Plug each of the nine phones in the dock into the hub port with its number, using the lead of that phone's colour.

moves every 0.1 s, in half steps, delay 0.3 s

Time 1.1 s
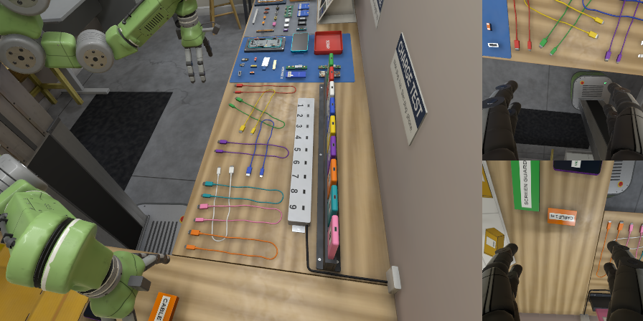C552 R437635277500600500509500600126t518426647i518574647m482574647r482426647e377596319 L448635461500600500491500400126t518574647i518426647m482426647r482574647e379598437

R498498500 L498500500
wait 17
L500498500500500498500t500499500i500501500m500501500r500499500
L506496490500500492500t500494500i500506500m500506500r500494500
L513494479497500482500t500488500i500512500m500512500r500488500
L525492467497500472500t500489500i500511500m500511500r500489500
L532490459497500466500t500491500i500511500m500511500r500489500
L534488452496500464500t500494500i500511500m500511500r500489500
L534490452494500462500t500495500i500511500m500511500r500489500
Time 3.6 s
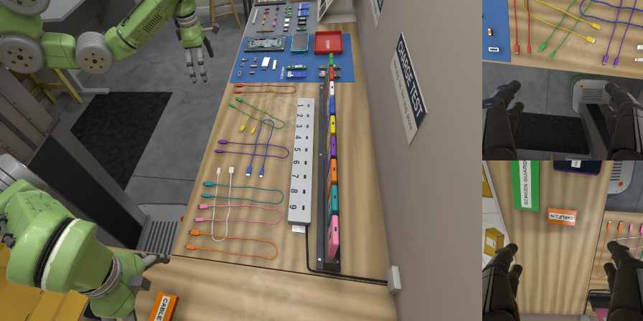C552 R437635277500600500509500600126t518426647i518574647m482574647r482426647e377596319 L450635459506600500491500400118t518567647i518433647m482433647r482567647e378600436

L536490452494500460500t500495500i500511500m500511500r500489500
L536490452494500460500t500493500i500511497m500511497r500489497
L536490452496500462500t500492500i500511493m500511493r500489493
L536492452496500462500t500492500i500505496m500505496r500495496
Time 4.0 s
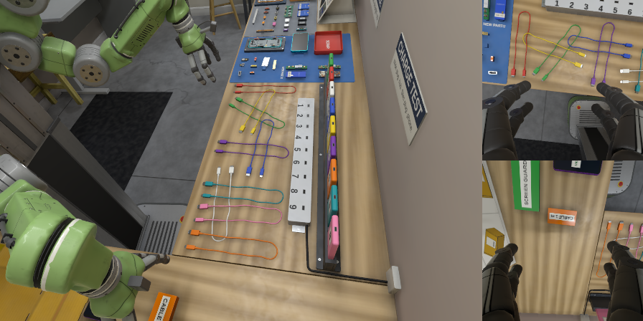C552 R437635277500600500509500600126t518426647i518574647m482574647r482426647e377596319 L458633450531595497491500400093t518557647i518447647m482447647r482553647e372608434

L536492454494500462500t500491497i500504495m500504495r500496495
L536492454494500460500t500491493
L534492456494502460500t500497498i500507497m500507497r500493497
L528492461496502460500t500486501i500521494m500521494r500479494
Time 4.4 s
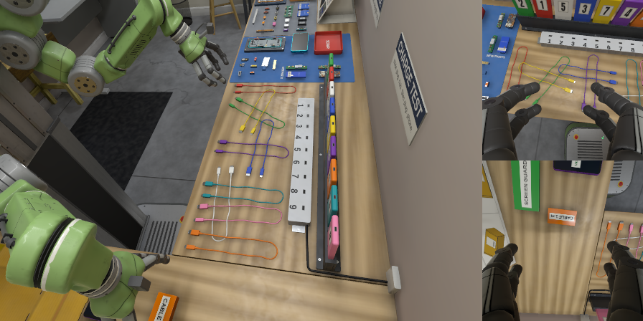C552 R437635277500600500509500600126t518426647i518574647m482574647r482426647e377596319 L468631439556583495491501400071t518548647i518460642m482460642r482540642e365615432

L523496469494500460500t500498497i500499500m500499500r500501500
L517498477494500460500t500493497i500505499m500505499r500495499
L511500485494500460500t500506496i500488502m500488502r500512502
L507500488496500460500t500504498i500492501m500492501r500508501
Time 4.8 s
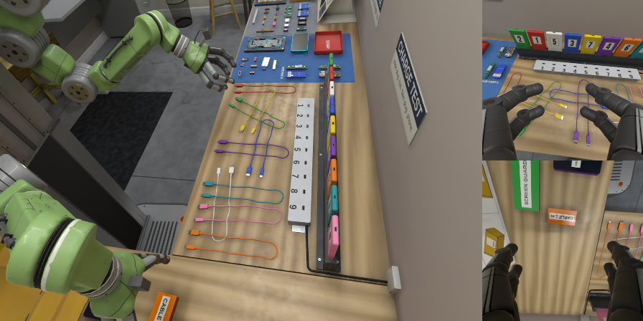C552 R437635277500600500509500600126t518426647i518574647m482574647r482426647e377596319 L476628430577564493490500400052t518538644i518469638m482469638r482531638e357620431

L507500488496500460500t500504498
L507498488494500460500
L509500488494500460500
L509500488494500460500
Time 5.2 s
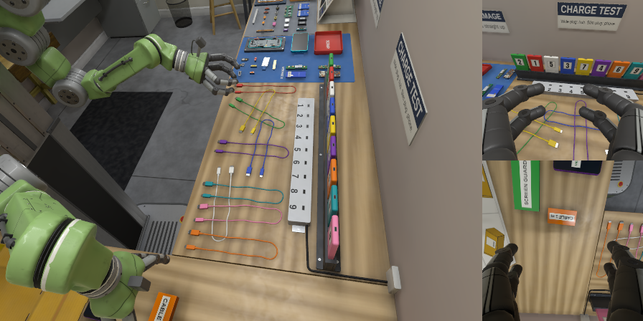C552 R437635277500600500509500600126t518426647i518574647m482574647r482426647e377596319 L479628426591540492491500400056t518537640i518465638m482465638r482535638e348622432

L509500486496500460500
L509498486496500462500
L505498486497500470500
L504496494497494480500
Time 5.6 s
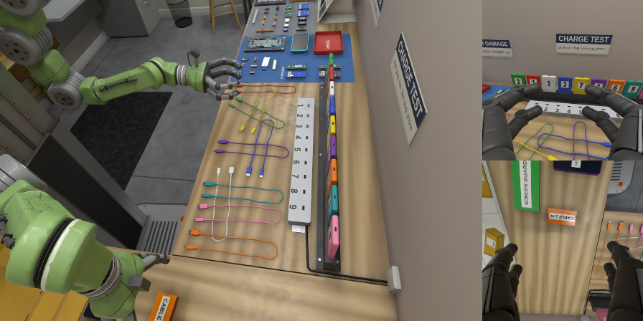C552 R437635277500600500509500600126t518426647i518574647m482574647r482426647e377596319 L482627423599513491491500400059t518538639i518462639m482462639r482538639e343625433

L502496498497490486500
L500498498498484490500
R496502502 L498502496500476494500
L500496498500468498500
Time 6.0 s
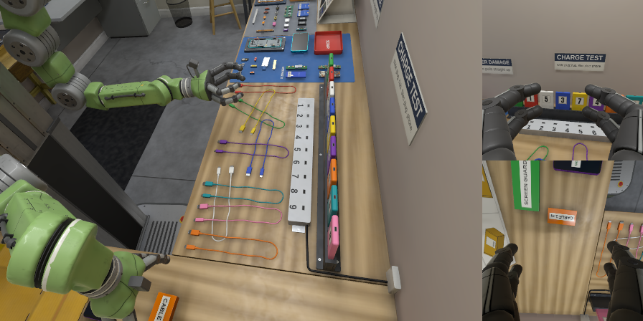C552 R437635277500600500509500600126t518426647i518574647m482574647r482426647e377595319 L484627421599492491491500400059t518538639i518462639m482462639r482538639e345625434

L500498502499472512500
L498498502497480526500
L498496500495488532500
L498494500494492536500
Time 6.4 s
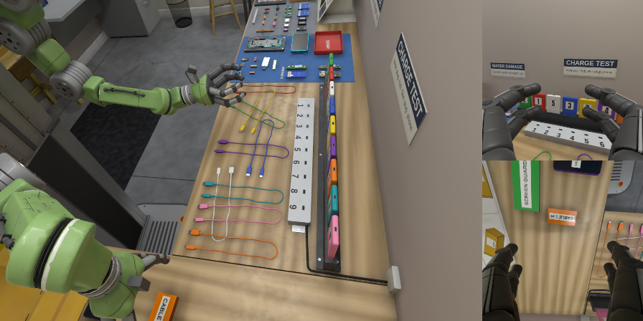C552 R437635277500600500509500600126t518426647i518574647m482574647r482426647e377595319 L484626420599486508508499400059t518538639i518462639m482462639r482538639e350617436

L498492500492494538500
L498492500492494538500e512468495
L500494500494494536500
L502494500492494536500e522488491
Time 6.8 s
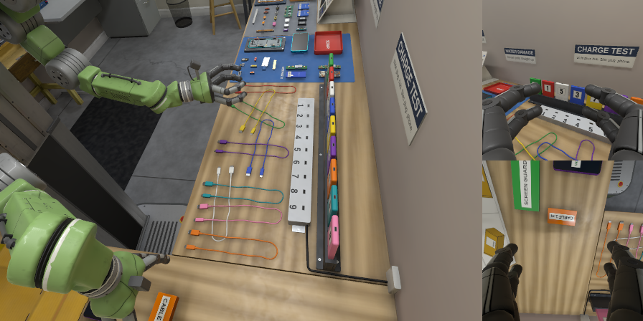C552 R437635277500600500509500600126t518426647i518574647m482574647r482426647e377595319 L484627421598508519519499402059t518538639i518462639m482462639r482538639e352607437

L500494502492494538500
L500494500492496538500e533496485
L498496500492496538500e539502484
L494494500492496538500e543502482
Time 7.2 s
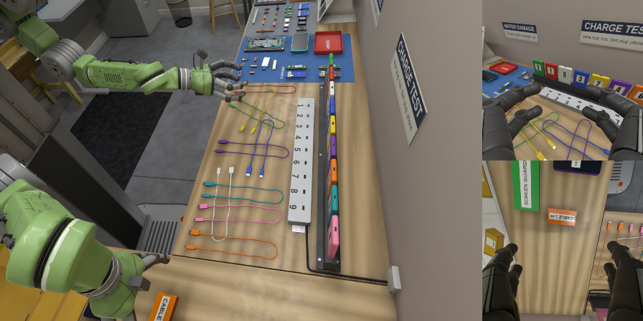C552 R437635277500600500510500600126t518426647i518574647m482574647r482426647e377595319 L484626421591535522524499403059t518538639i518462639m482462639r482538639e356601436

L486494503492496536500e541498484
L476496505490496536500
L470496505490496538500
L468494505488496539500
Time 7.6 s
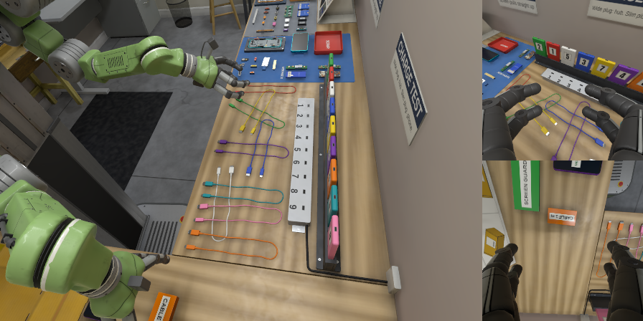C552 R437635277500600500509500600126t518426647i518574647m482574647r482426647e377596319 L484626421577560522527499404059t518538639i518462639m482462639r482538639e363600432

L468496505488496537500
L468498507490496536500
L468498507490498536500
L472498505489498534500
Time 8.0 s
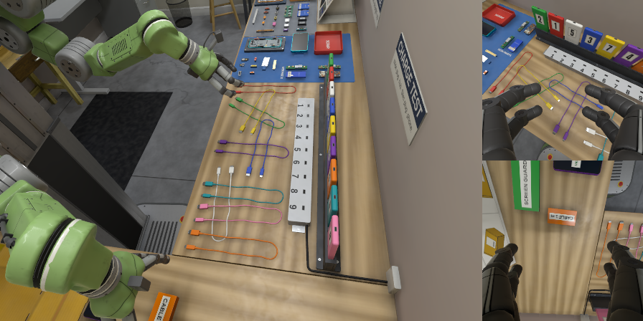C552 R437635277500600500509500600126t518426647i518574647m482574647r482426647e377596319 L479626421560578518529500404059t518538639i518462639m482462639r482538639e371599430

L482498505493498522500
L492498504496498510500
L496500502
hold
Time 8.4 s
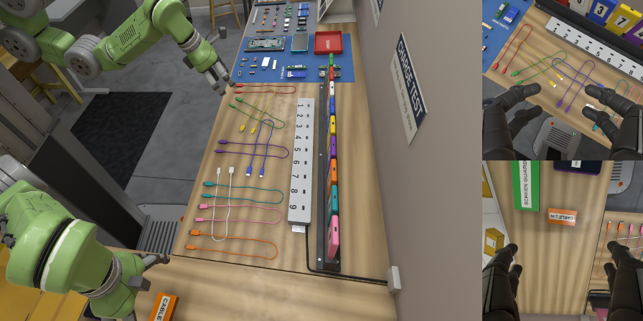C552 R437635277500600500509500600126t518426647i518574647m482574647r482426647e377596319 L471626422536593511531499405059t518538639i518462639m482462639r482538639e379597429

hold
hold
L498500502
L496500504
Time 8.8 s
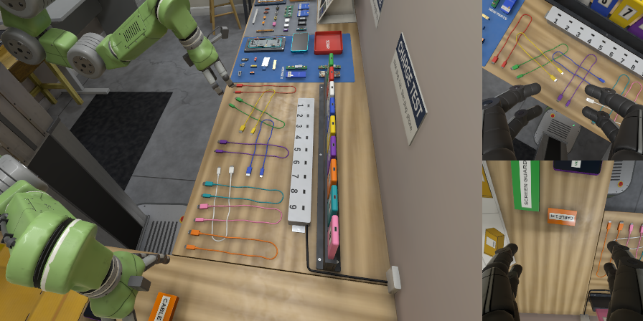C552 R437635277500600500509500600126t518426647i518574647m482574647r482426647e377596319 L470626422531594509532499405059t518538639i518462639m482462639r482538639e380596429

hold
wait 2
L486498503497498514500
L474498505491498530500
L470498505490498536500
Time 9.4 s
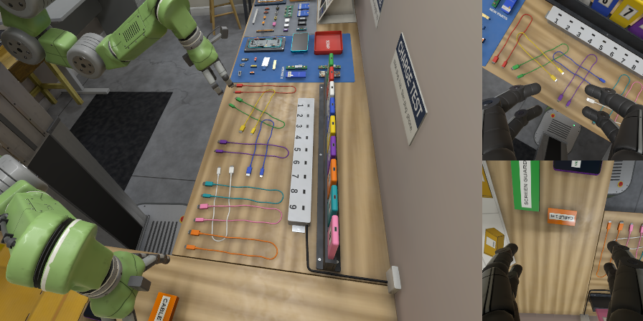C552 R437635277500600500509500600126t518426647i518574647m482574647r482426647e377596319 L470626422531594510532499405059t518538639i518462639m482462639r482538639e380597429

L472500507489496534500
L478500505491496526500
L484500503493498518500
L490500500496500510500
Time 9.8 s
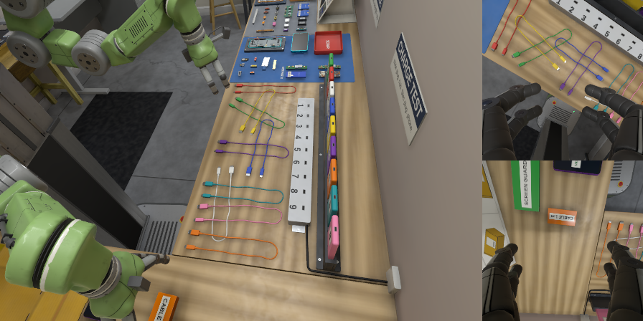C552 R437635277500600500509500600126t518426647i518574647m482574647r482426647e377596319 L465626422515599505533500406059t518538639i518462639m482462639r482538639e386594429

hold
hold
hold
hold
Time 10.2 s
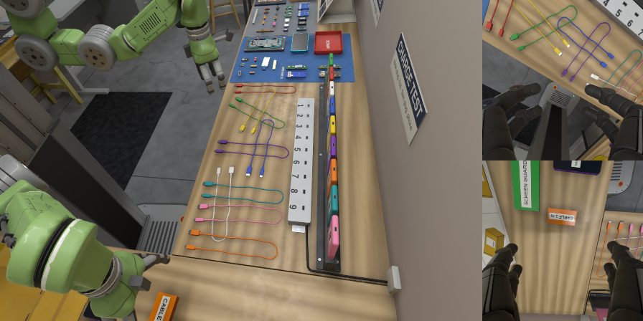C552 R437635277500600500509500600126t518426647i518574647m482574647r482426647e377596319 L462627423501600500535500406059t518538639i518462639m482462639r482538639e390592429

R511496520500488500500t500503500i500498500m500498500r500502500 L503504486500504498500t500498498i500503496m500503496r500497496
R524490541500474500500t500508500i500492500m500492500r500508500 L511510466500510494500t500491492i500508492m500508492r500492492
R537486562500458500500t500512500i500488500m500488500r500512500 L518518443502516490500t500488493i500512493m500512493r500488493
R547482576500444500500t500510500i500489500m500489500r500511500 L523524429501520488500i500511496m500511496r500489496e511530478
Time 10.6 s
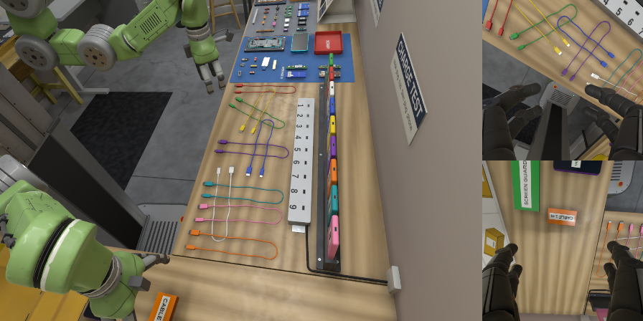C552 R437635277500600500509500600126t518426647i518574647m482574647r482426647e377596319 L462627422500600500535500406059t518538638i518462639m482462639r482538639e390592429

R552482584500432500500t500508500i500490500m500490500r500511500 L527528421501522486500i500509499m500509499r500491499
R552480588502422498500t500505500i500489500m500489500r500511500 L528530417501522484500i500508499m500508499r500492499e511524474
R546480590502418498500t500505500i500489500m500489500r500511500 L526530415501522484500t500498500
R540480592500418498500t500506500i500489500m500489500r500511500 L526528415499522484500t500497500i500505500m500505500r500495500
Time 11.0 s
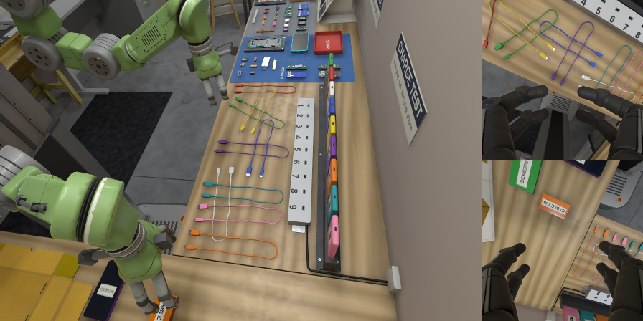C552 R446633291499600500474500597105t518439647i518560647m482560647r482440647e379594322 L467631410507600501523500403035t518526631i518475631m482475631r482525631e392597426

R536480595500418498500t500507500i500489496m500489496r500511496 L525528419499522484500t500493500i500504500m500504500r500496500
R536480595502420500500t500508499i500489491m500489491r500511491 L525526425499520486500
R538480590502428500500t500508499i500488486m500488486r500512485 L519520441499516488500t500495500
R538482584502438500500t500509496i500489488m500489488r500511488 L512514459500512492500t500501500
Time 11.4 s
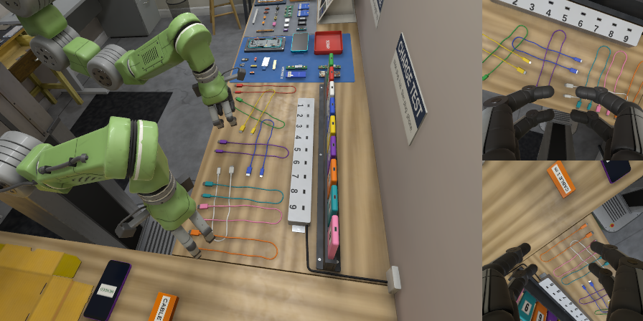C552 R455629308500600499429500571087t518446647i518549647m482549647r482451647e383589326 L473637394516599501509500400026t518524631i518481631m482481631r482519631e395602420

R531486567500452498500t500509492i500490492m500490492r500510492 L505506480t500497498i500507497m500507497r500493497
R520488547500466498500t500509489i500497497m500497497r500503498 Lt500498499i500501500m500501500r500499500
R509492526t500511488i500497499m500497499r500503499 Lt500496498i500504498m500504498r500496498
R500496508502496500500t500510492i500498500m500498500r500502500 L496498502500500498500t500500501i500497501m500497501r500503501
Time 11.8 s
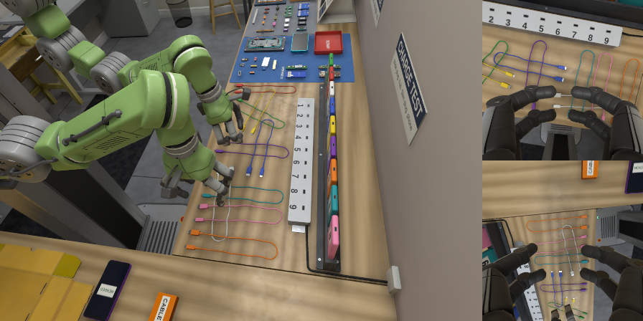C552 R464625329499600500402499520057t518458644i518531632m482531632r482469632e389585331 L478642380524597500496500400018t518519631i518484630m482484630r482516630e398605415

Rt500506498 Lt500500501i500497501m500497501r500503501
Rt500502503i500489496m500489496r500511496
Rt500494503i500499500m500499500r500501500
Rt500501498
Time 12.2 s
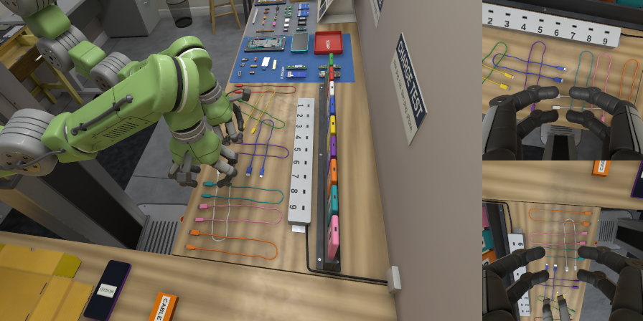C552 R466624333500600500400500509040t518471631i518527631m482527631r482473631e392583334 L478642380525597499496500400013t518516630i518486629m482486629r482514629e397605415

Rt500503497
Rt500505497
Rt500502499r500499500
hold
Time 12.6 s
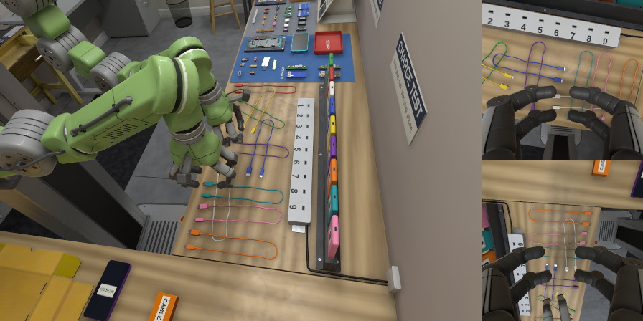C552 R466624333500600500400500510038t518471632i518525630m482525630r482476630e392583333 L478642380525597499496500400015t518516631i518484630m482484630r482516630e397605415

R496498500
hold
B502500495
R498498502 B506500483
B510499470
Re504516502 B510499468
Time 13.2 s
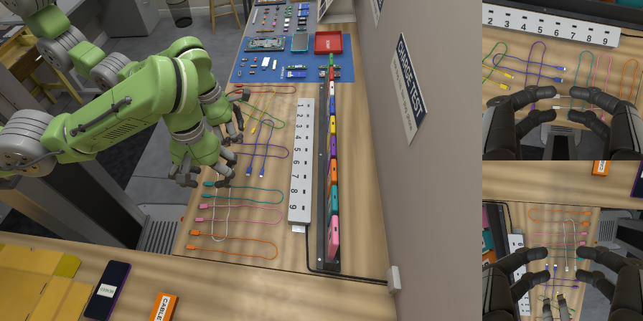C552 R466624333500600500400500510036t518474631i518526631m482526631r482474631e392583333 L478642380525597499496500400015t518516631i518484630m482484630r482516630e397605415

Re506520500 Le502498500 B507500478
hold
hold
hold
